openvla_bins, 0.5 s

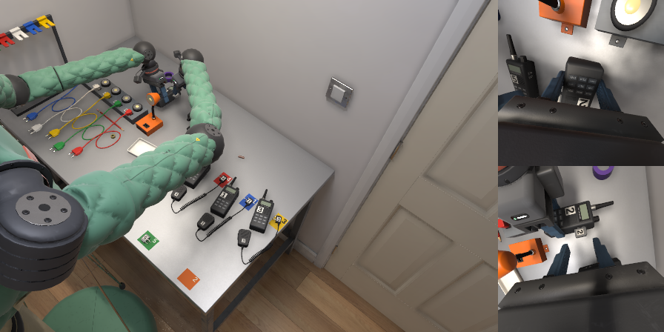R -289 -323 1637, -37 33 87, 66 -57 50, 44. L -378 -294 1689, 19 76 62, -73 -32 61, 58. Base. Camera 1256, 9 -59 -80

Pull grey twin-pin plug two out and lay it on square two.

115 119 135 129 129 129 102 128 121 120 88 163 100 109 128 128 128
